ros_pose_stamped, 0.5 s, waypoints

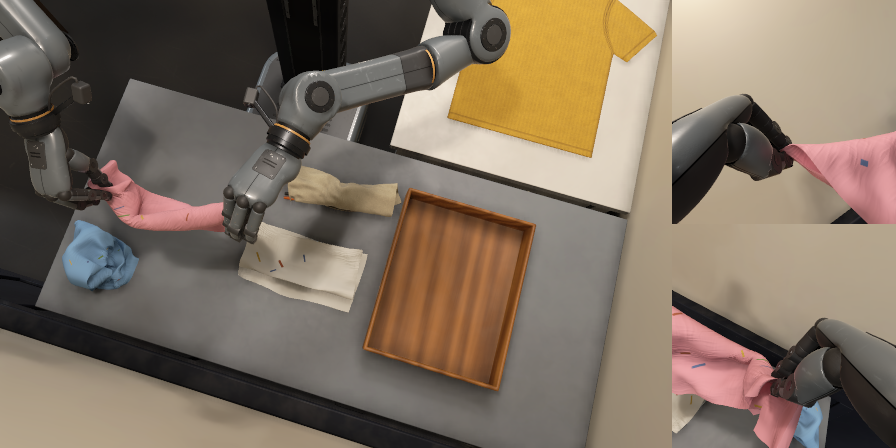R 631 -85 376, -2 31 -95, 100 9 0, 0, tips 16 35 125, 24 50 125, 6 50 126, -13 48 121. L 627 161 434, 68 -14 -72, -71 13 -70, 0, tips 14 -42 123, 24 -51 125, 6 -50 125, -13 -48 121. Base. Camera 721 349 1165, -19 -6 -98, -30 95 0
right_pose: {position: {x: 0.6311, y: -0.0848, z: 0.3763}, orientation: {x: -0.667, y: -0.728, z: -0.108, w: 0.115}}
right_gripper: {position: 0.0000}
right_thumb: {thumb_x: 0.0165, thumb_y: 0.0352, thumb_z: 0.1246}
right_index: {index_x: 0.0238, index_y: 0.0504, index_z: 0.1249}
right_middle: {middle_x: 0.0056, middle_y: 0.0498, middle_z: 0.1258}
right_ring: {ring_x: -0.0126, ring_y: 0.0479, ring_z: 0.1211}
left_pose: {position: {x: 0.6271, y: 0.1607, z: 0.4344}, orientation: {x: -0.592, y: 0.713, z: -0.293, w: 0.235}}
left_gripper: {position: 0.0000}
left_thumb: {thumb_x: 0.0141, thumb_y: -0.0421, thumb_z: 0.1229}
left_index: {index_x: 0.0238, index_y: -0.0505, index_z: 0.1250}
left_middle: {middle_x: 0.0056, middle_y: -0.0500, middle_z: 0.1245}
left_ring: {ring_x: -0.0126, ring_y: -0.0478, ring_z: 0.1212}
base: {forward: 0.0000, left: 0.0000, turn_left: 0.000}

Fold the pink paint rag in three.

right_pose: {position: {x: 0.6373, y: -0.0839, z: 0.3406}, orientation: {x: -0.684, y: -0.705, z: -0.134, w: 0.134}}
right_thumb: {thumb_x: 0.0199, thumb_y: 0.0650, thumb_z: 0.1118}
right_index: {index_x: 0.0219, index_y: 0.0329, index_z: 0.1174}
right_middle: {middle_x: 0.0056, middle_y: 0.0391, middle_z: 0.1198}
right_ring: {ring_x: -0.0131, ring_y: 0.0485, ring_z: 0.1211}
left_pose: {position: {x: 0.6277, y: 0.1480, z: 0.4644}, orientation: {x: -0.504, y: 0.770, z: -0.212, w: 0.328}}
left_thumb: {thumb_x: 0.0197, thumb_y: -0.0663, thumb_z: 0.1119}
left_index: {index_x: 0.0228, index_y: -0.0327, index_z: 0.1169}
left_middle: {middle_x: 0.0056, middle_y: -0.0426, middle_z: 0.1208}
left_ring: {ring_x: -0.0130, ring_y: -0.0477, ring_z: 0.1213}
base: {forward: 0.0002, left: 0.0000, turn_left: 0.000}
